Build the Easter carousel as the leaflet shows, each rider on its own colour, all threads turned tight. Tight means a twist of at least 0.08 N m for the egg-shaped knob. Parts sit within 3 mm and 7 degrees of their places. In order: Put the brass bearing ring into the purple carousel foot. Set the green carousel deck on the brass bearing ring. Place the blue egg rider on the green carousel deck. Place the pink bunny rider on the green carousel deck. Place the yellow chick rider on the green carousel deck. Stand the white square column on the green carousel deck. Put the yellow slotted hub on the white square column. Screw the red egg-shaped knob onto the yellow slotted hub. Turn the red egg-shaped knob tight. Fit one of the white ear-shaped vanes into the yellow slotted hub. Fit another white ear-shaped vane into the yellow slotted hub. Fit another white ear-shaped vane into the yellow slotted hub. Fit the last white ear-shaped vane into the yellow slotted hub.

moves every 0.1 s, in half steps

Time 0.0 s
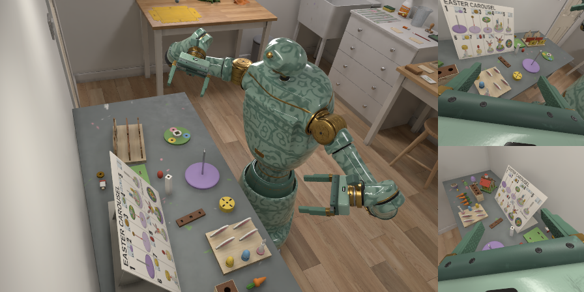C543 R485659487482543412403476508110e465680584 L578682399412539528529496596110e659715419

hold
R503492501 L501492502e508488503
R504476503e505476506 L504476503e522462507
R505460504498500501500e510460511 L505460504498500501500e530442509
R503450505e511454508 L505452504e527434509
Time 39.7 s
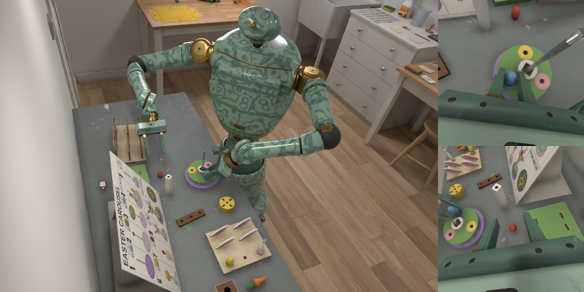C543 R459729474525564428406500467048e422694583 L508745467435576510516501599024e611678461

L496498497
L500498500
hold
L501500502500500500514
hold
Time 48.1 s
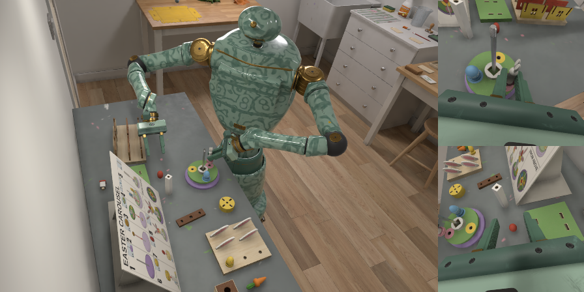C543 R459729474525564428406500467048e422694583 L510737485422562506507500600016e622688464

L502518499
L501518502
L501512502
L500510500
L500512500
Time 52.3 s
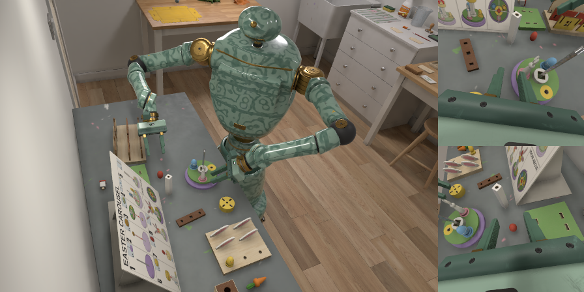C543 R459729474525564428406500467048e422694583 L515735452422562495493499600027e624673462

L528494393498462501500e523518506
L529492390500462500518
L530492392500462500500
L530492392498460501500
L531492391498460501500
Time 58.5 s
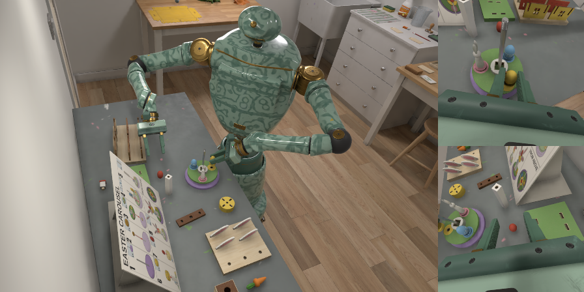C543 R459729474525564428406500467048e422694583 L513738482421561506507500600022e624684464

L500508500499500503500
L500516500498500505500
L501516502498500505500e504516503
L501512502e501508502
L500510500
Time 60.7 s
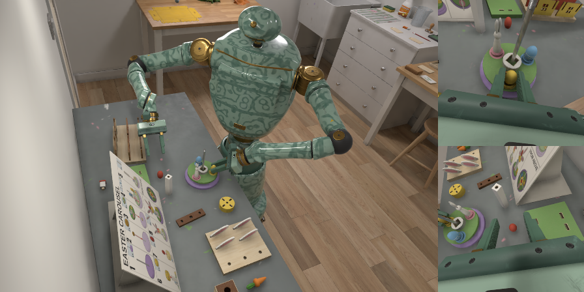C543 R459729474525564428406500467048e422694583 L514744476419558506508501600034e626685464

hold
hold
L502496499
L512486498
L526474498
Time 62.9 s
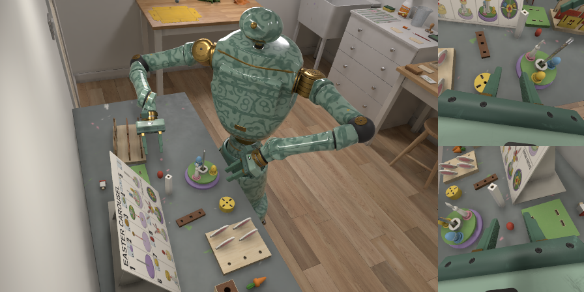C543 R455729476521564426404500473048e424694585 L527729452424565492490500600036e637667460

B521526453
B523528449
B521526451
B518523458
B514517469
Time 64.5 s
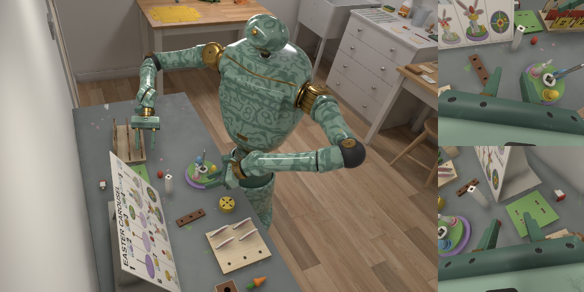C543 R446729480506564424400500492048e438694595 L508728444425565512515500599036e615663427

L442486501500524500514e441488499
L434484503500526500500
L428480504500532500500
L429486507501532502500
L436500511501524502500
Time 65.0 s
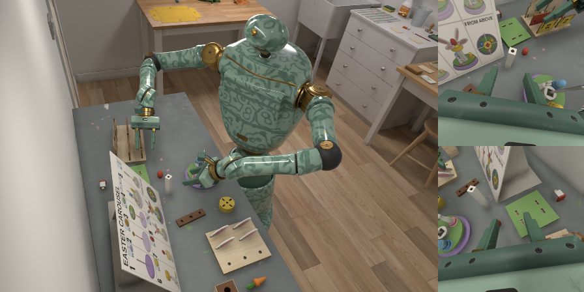C543 R446729480506564424400500492048e438694595 L489724444431565531541499591050e597670427

L452510512499514503500
L472516510
L488514506498502501500
hold
hold
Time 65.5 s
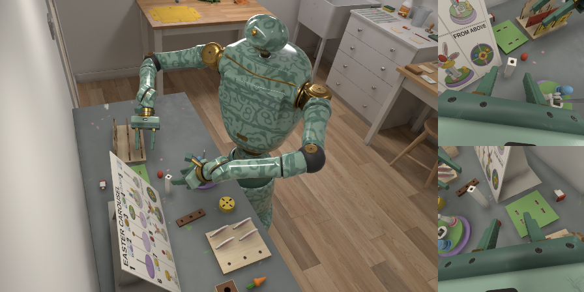C543 R446729480506564424400500492048e438694595 L482728446433565536547500588050e589675429

hold
hold
L490508507
L481516515500498500500
L473522518
L470526520498498501500
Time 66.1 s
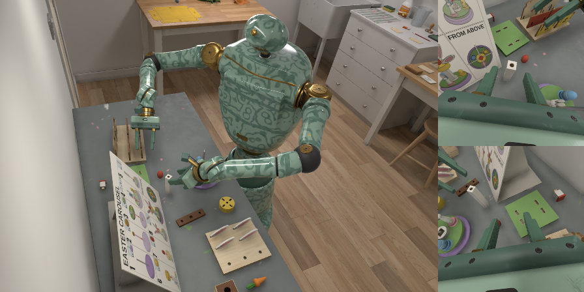C543 R446729480506564424400500492048e438694595 L478731448432565535546500589050e585677430

L471526517
L476520515
L482514509
L489510508
hold
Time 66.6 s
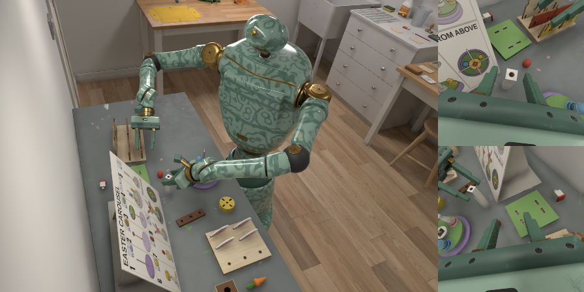C543 R446729480506564424400500492048e438694595 L472736452432565535546501589050e578681433

L498500501
hold
L501498502500500500460
hold
hold
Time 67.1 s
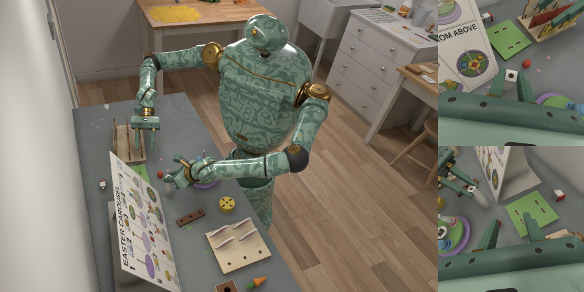C543 R446729480506564424400500492048e438694595 L471736452432565535546501589019e578681433

hold
hold
hold
L500480500
L503458501
L508438507
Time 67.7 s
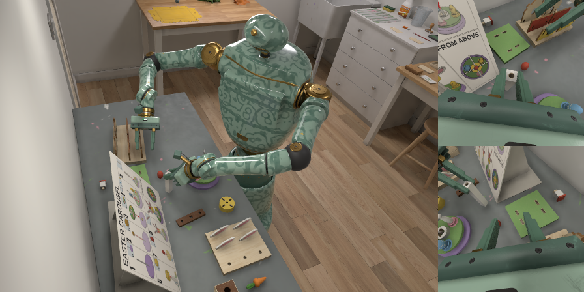C543 R446729480506564424400500492048e438694595 L472730452432565534546501589019e579678432

L516424514500502500500
L529418525500504500500
L542416537502506499500e537434490
L549416542502508499500e541434492
L550418544502508499500
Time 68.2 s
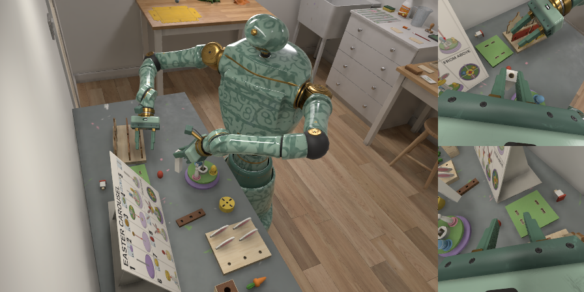C543 R446729480506564424400500492048e438694595 L482708461433565537549501587019e587661430

L550418544502506499500
L547418543500506500500
L544426540500506500500
L538438534502506499500
L529458525502506499500
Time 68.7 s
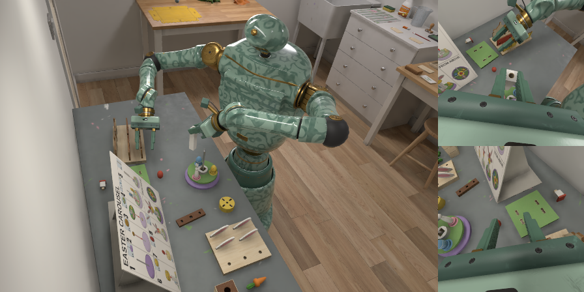C543 R446729480506564424400500492048e438694595 L493688471435565541553500585019e598647430

L521478518
L511500512
L505516506
L504514503
hold
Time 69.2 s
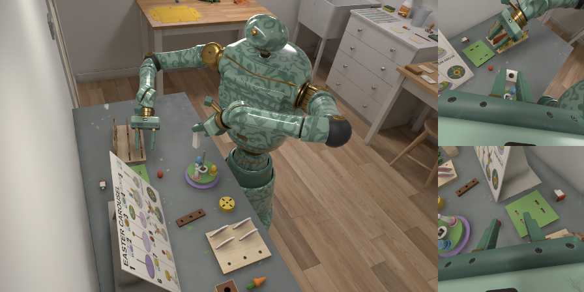C543 R446729480506564424400500492048e438694595 L495689474436565542554500584019e600647430

hold
hold
L515508508
L533518516498502501500
L539520518
L534520518499502498500
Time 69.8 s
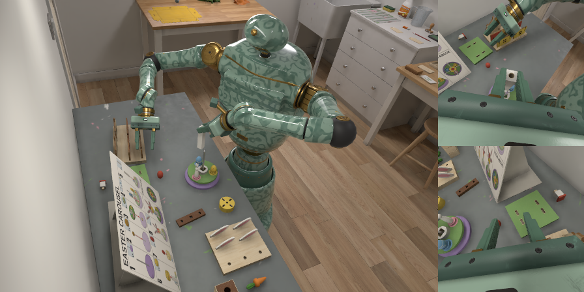C543 R446729480506564424400500492048e438694595 L501693476436565541555501584019e604647430

L520518512e507498501
L507516505e504496500
L503518501
L503524501
L501540502
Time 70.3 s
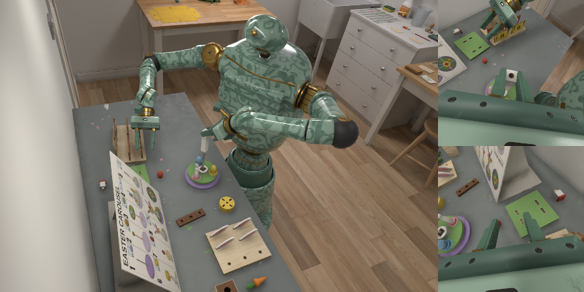C543 R446729480506564424400500492048e438695595 L504698478437565542555500583019e605648430

L500558500
L500568500
L502572499
L502570499
L501562502
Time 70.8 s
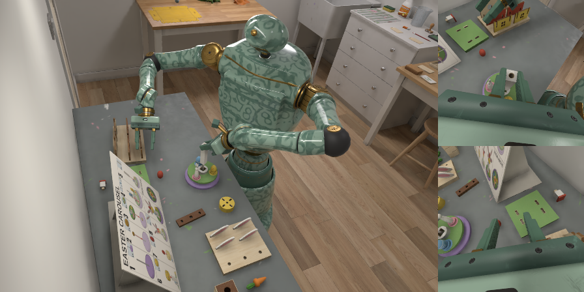C543 R446729480506564424400500492048e438695595 L504717478437565542556500583019e600656428

L501544502
L503530501
L502520499
L500518500
L501516502e494500501
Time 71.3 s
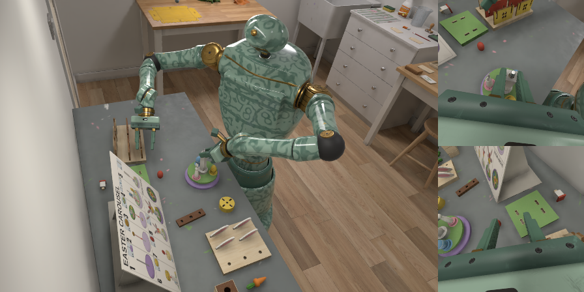C543 R446729480506564424400500492048e438694595 L504726478437565542556500583019e598660428

L501514502e492500502
L501508502e496500500
hold
hold
hold
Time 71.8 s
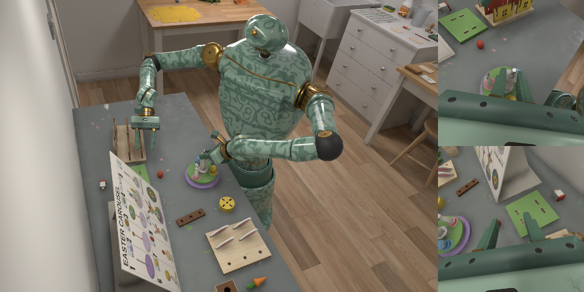C543 R446729480506564424400500492048e438694595 L504728478437565542555500583019e597659428

L501500502
hold
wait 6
L500500500500500500519
hold
L500498500
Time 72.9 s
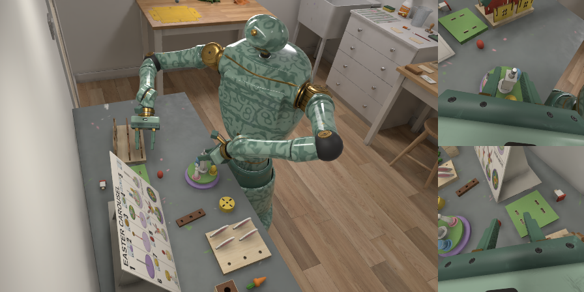C543 R446729480506564424400500492048e438694595 L504728478437565542555500583038e597660428

hold
hold
L509490495
L520478487
L534474474500498500500
L546480458499494498500
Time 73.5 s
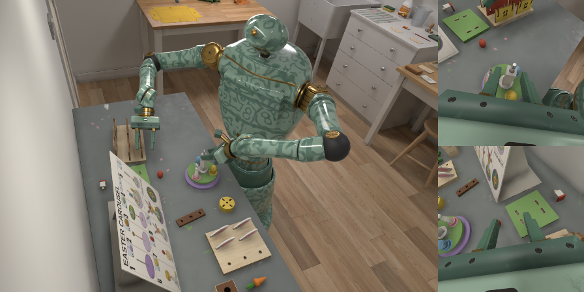C543 R446729480506564424400500492048e438694595 L508724474436565541555500584038e604659427

L552498444497488495500
L556522430496482493540
L559536422498480492540
L560542419497478490538e561510509
L560542419495478491500e560514512
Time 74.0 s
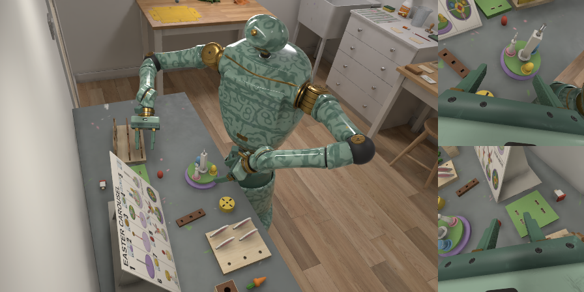C543 R446729480506564424400500492048e438694595 L524730455435570529540499592090e624661429

L557540423495478491500e561524513
L550542431496480493500e549530513
L534542448497486495500e531530508
L517540468497492495500e505524502
L502534487
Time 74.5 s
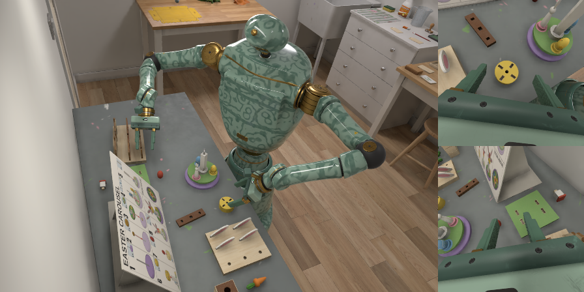C543 R446729480506564424400500492048e438694595 L535741439436574517526500597090e635668431

L497522499500498500500
L498508501
hold
hold
hold
hold
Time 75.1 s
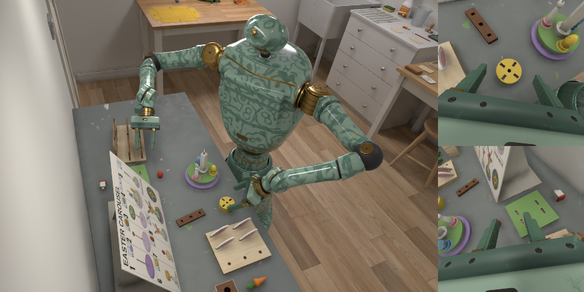C543 R446729480506564424400500492048e438694595 L534744439435574517525500597090e634670431

L492516502
L482534505498500501500
L479542504
L482542505
L487534505
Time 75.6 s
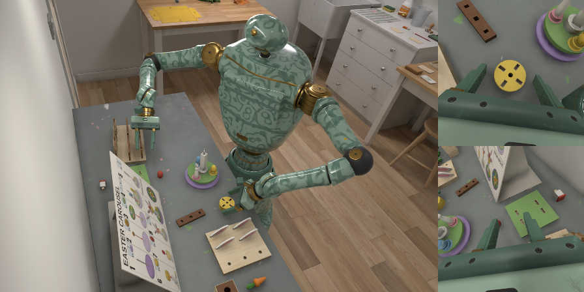C543 R446729480506564424400500492048e438694595 L530754440435574516525500597090e627674429

L490522503
L496510500
L500502500
hold
L500498500500500500460
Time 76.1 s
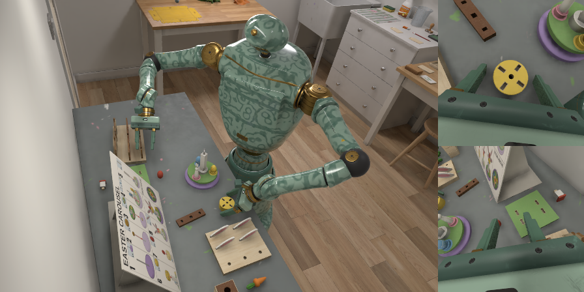C543 R446729480506564424400500492048e438694595 L529756440435574516525501597090e625676428

L500498500500500500460
L500500500500500500460
L501500502500500500488
hold
hold
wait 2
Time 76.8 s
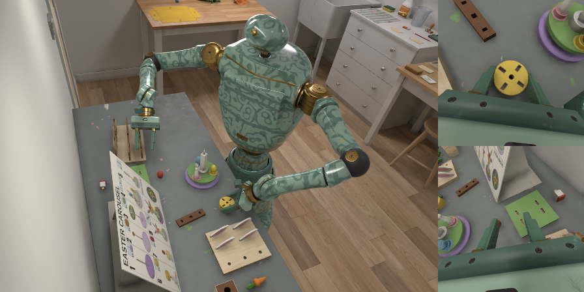C543 R446729480506564424400500492048e438694595 L529756440435574516525501597058e625676428

L500478500
L498454501
L491434509
L482422521500498500500e497456499
L465418536500496500500e482456496
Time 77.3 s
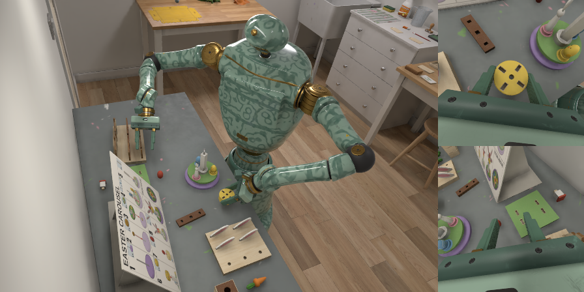C543 R446729480506564424400500492048e438694595 L527743442435574516524501597058e626669429

L451418548500494500500e463462494
L446422553500492500500
L445422555502492499500
L443426559502494499500
L441432560500494500500
